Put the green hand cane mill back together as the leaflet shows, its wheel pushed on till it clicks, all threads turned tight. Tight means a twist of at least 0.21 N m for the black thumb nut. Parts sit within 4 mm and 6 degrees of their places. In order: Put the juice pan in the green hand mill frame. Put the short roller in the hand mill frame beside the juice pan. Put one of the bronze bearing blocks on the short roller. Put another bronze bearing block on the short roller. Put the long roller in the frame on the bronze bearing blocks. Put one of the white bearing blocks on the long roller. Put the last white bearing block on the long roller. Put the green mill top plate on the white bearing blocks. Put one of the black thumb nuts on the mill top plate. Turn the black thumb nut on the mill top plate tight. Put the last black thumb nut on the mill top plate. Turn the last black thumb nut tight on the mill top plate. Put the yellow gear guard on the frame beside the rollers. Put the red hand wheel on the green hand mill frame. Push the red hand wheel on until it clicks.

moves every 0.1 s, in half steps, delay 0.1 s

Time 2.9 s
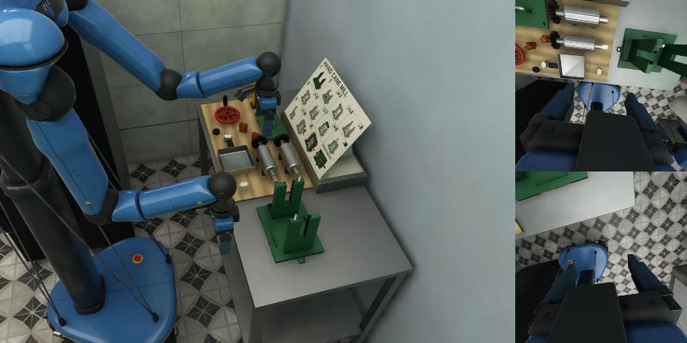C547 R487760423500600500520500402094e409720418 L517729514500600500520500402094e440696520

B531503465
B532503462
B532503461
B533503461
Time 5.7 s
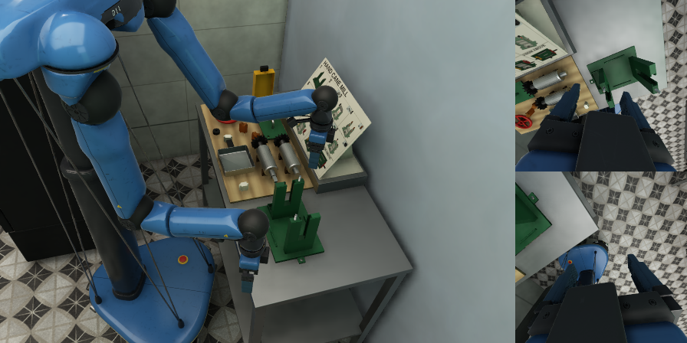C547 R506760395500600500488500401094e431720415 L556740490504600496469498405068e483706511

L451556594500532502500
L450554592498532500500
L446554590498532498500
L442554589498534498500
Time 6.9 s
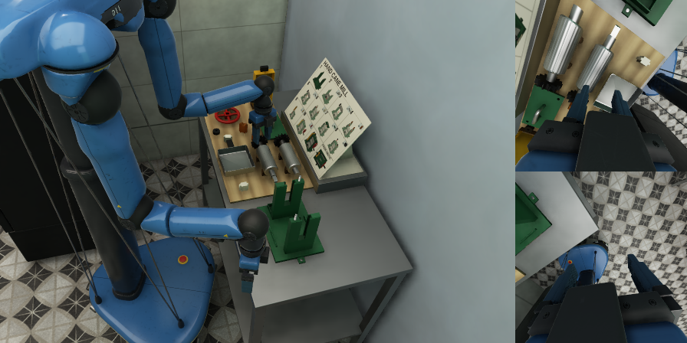C547 R506760395500600500488500401094e431720415 L514775547503599490417497444044e439720526

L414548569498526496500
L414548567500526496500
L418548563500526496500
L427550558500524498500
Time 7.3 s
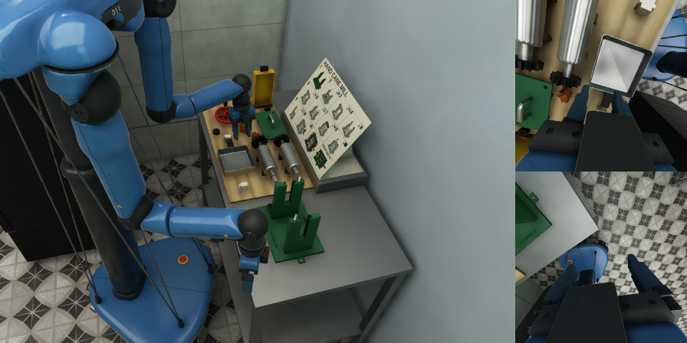C547 R506760395500600500488500401094e431720415 L496785562505599487408499461044e431720521

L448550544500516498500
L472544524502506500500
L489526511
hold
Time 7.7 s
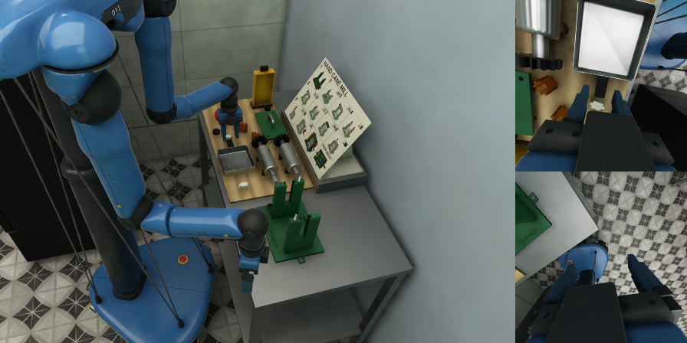C547 R506760395500600500488500401094e431720415 L486796569504599486404500471044e431720519

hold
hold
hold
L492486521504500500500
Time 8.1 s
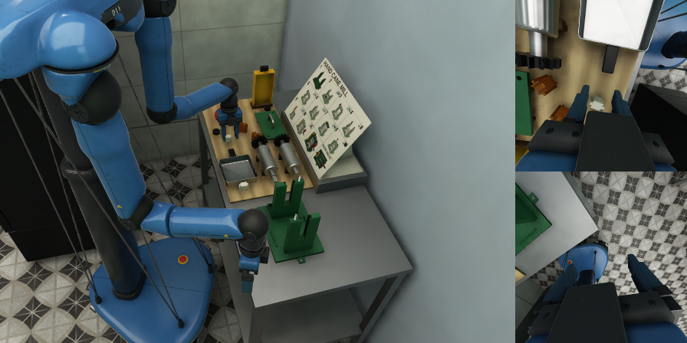C547 R506760395500600500488500401094e431720415 L486796569504599487404500470044e431720519

L486474541508500503500
L486472543508500503500
L487478535508500503500
L492488521
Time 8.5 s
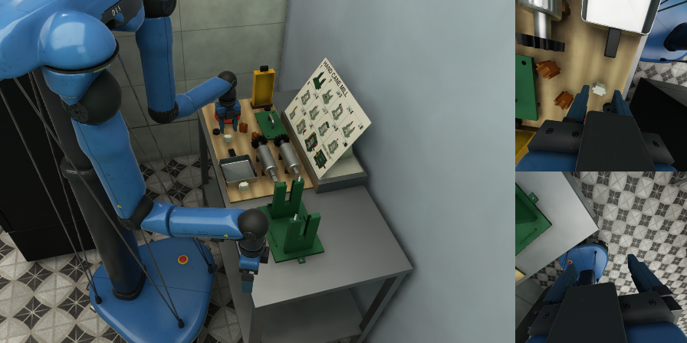C547 R506760395500600500488500401094e431720415 L483791577503600492404501471044e432720520

hold
L500498500
hold
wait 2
B502496500
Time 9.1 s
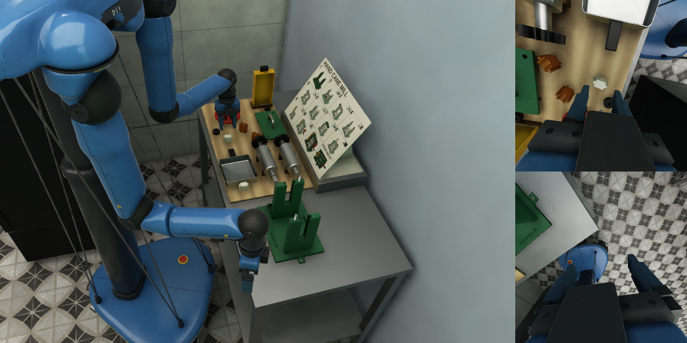C547 R506760395500600500488500401094e431720415 L483790579502600493404500471044e433720520

B507485500
B513471500
B517460500
B520455500
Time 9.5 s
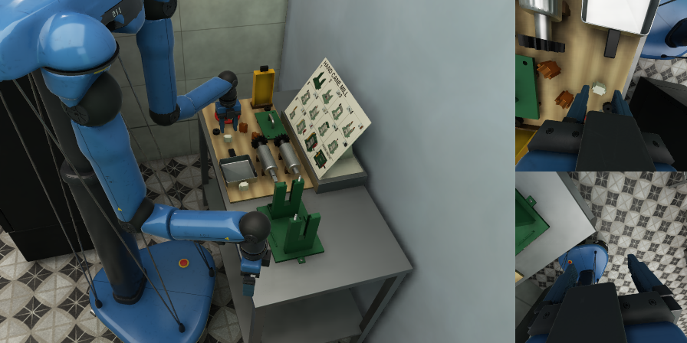C547 R508759390500600499488499401094e433720408 L484790574503600492404500470044e435720514

B520456501
B516464501
B510477500
hold
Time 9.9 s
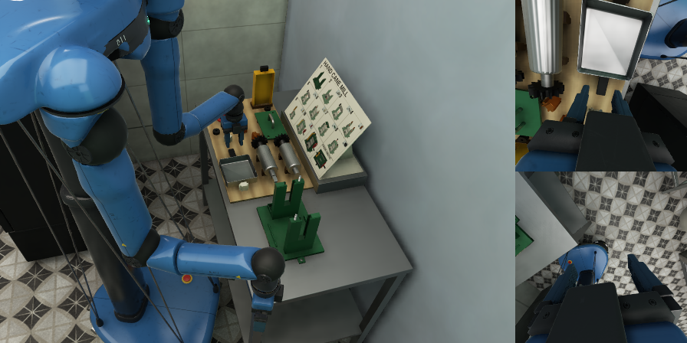C547 R515761367500600501488501401094e439720389 L491789551502600494404500470044e441720494

hold
hold
hold
hold
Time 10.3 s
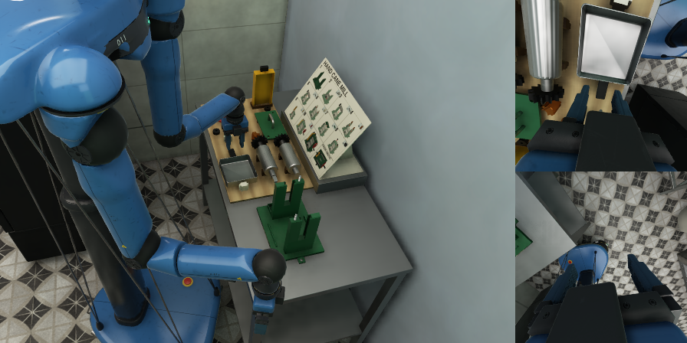C547 R515760368500600500488500401094e440720387 L491790552502600493404500470044e441720492

hold
hold
hold
L497502506
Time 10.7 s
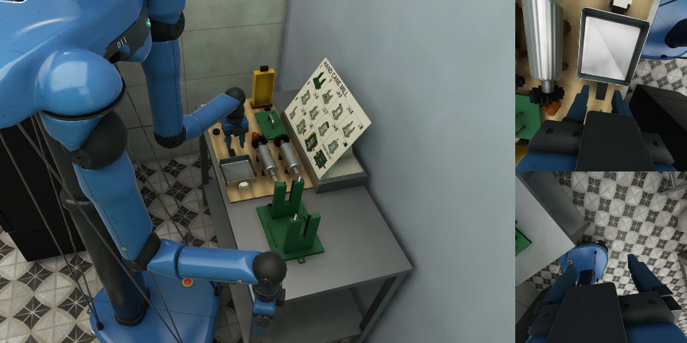C547 R515761366500600500488500401094e440720387 L491789550502600493404500470044e441720492

hold
L497504506
L492516521506500503500
L485526535510500503500
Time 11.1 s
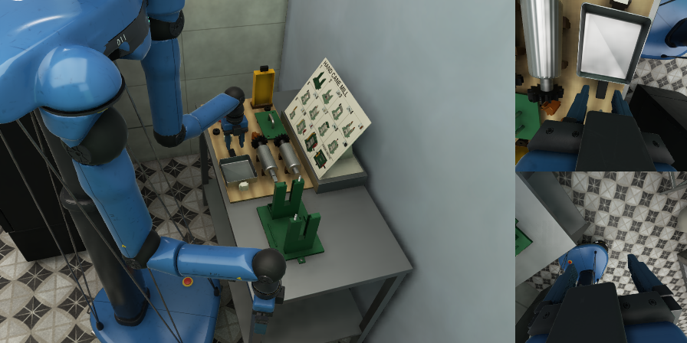C547 R515760367500600500488500401094e440720387 L491790552502600493405500470044e441720492

L483528539510498503500
L487524535508498503500
L492514519
L497504506
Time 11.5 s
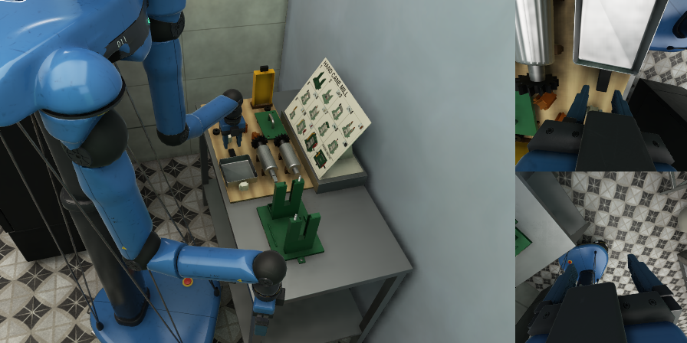C547 R515760366500600500488500401094e440720387 L488796559500600499405500470044e444720495

hold
hold
hold
hold
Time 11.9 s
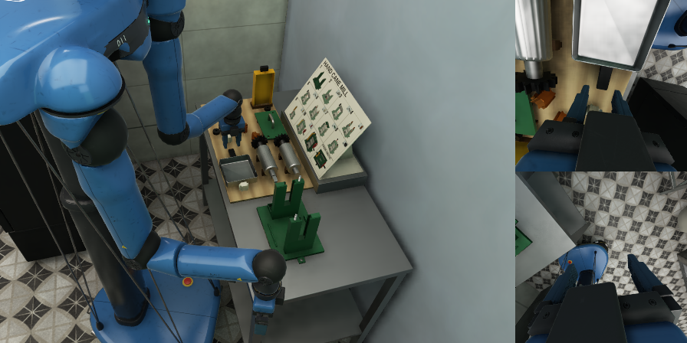C547 R515760367500600500488500401094e440720387 L487797560500600500405500470044e444720495

hold
L500498500
L500498498
hold
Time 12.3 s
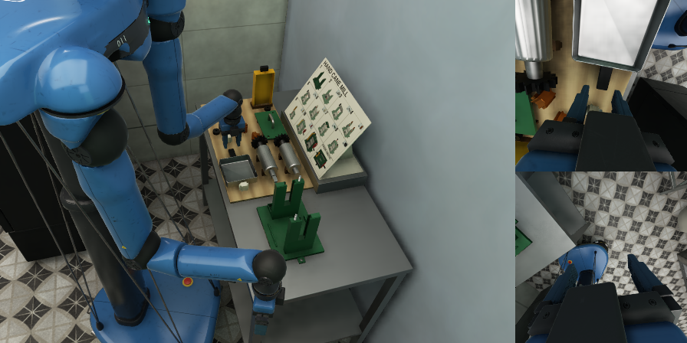C547 R515760367500600500488500401094e440720387 L487796560500600500405500470044e444720495

hold
L501500484
L504504472500502500500
L504524478
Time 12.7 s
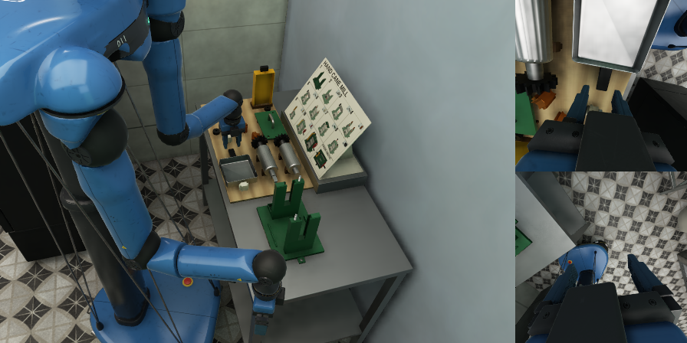C547 R515760367500600500488500401094e440720387 L488796558500600500405500469044e443720494

L501542492
L500548500
L500544502
L500528500
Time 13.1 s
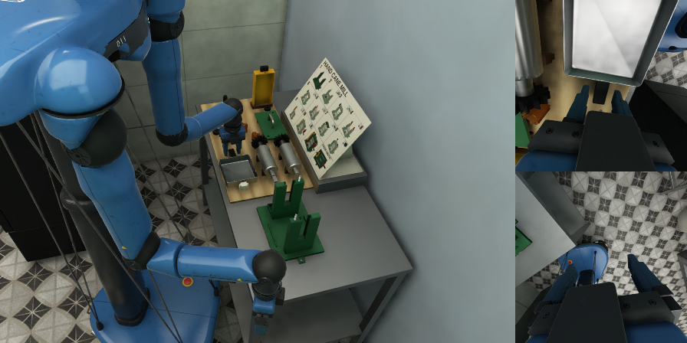C547 R515760367500600500488500401094e440720387 L488804555500600500404500470044e443720495

hold
hold
L500498500500500500460
L500498500500500500460
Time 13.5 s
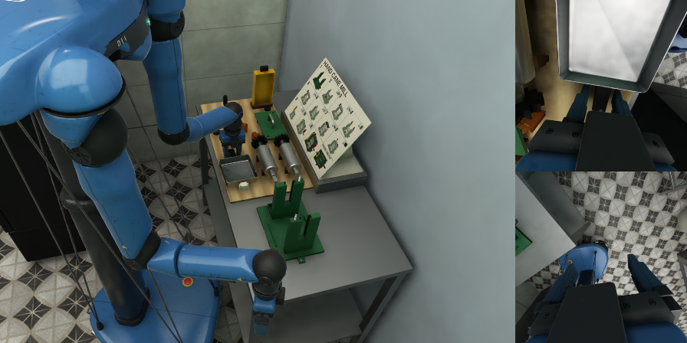C547 R515760367500600500488500401094e440720387 L488808555500600500404500470044e444720495

L500500500500500500460
hold
L500500500500500500466
hold
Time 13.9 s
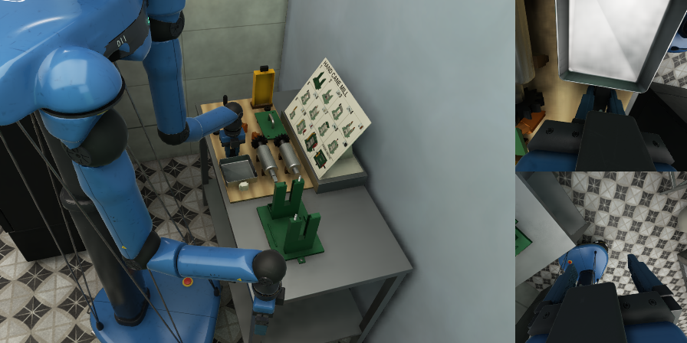C547 R515760367500600500488500401094e440720387 L488808555500600500404500470024e444720495

L500494500
L500474500
L500454500
L500448500
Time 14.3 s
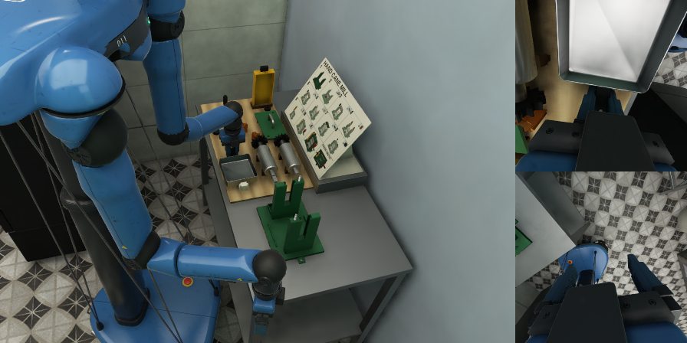C547 R515760367500600500488500401094e440720387 L488805555500600500404500470023e443720495

L498454500
L500472500
L500492500
hold
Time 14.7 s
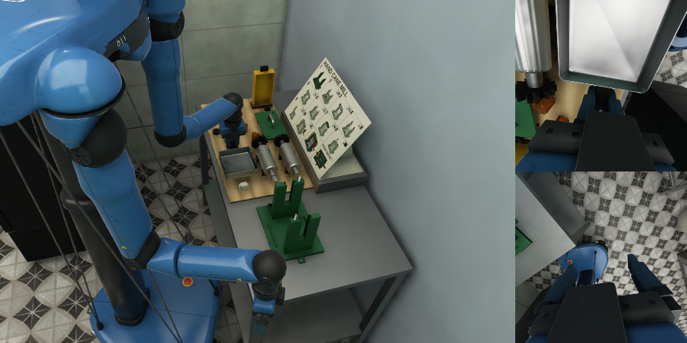C547 R515760367500600500488500401094e440720387 L488796555500600500404500470023e442720493

hold
L500468500
L502432498
L505406492
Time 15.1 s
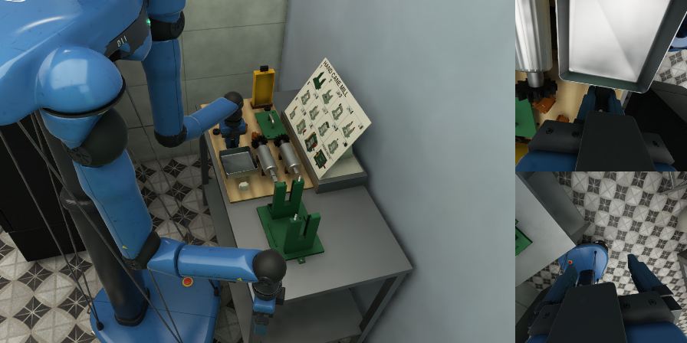C547 R515760367500600500488500401094e440720387 L488794556500600500404500470023e441720492

L509390485
L518386474498498500500
L529390462498492500500
L543404448500472498500
